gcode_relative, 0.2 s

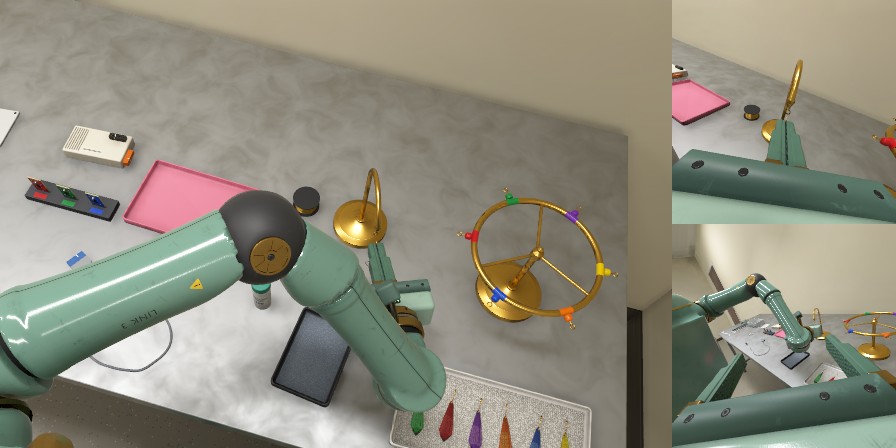R 468 -202 293, 1 100 -7, 100 -1 -7, 110. L 590 214 131, 45 86 -23, 89 -46 0, 1. Camera 261 -53 897, 34 38 -86, 82 -57 7

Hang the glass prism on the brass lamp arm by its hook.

T2 G91 G1 X0.5 Y0.4 Z0.7 A0.0 B0.0 C0.0 S0.0
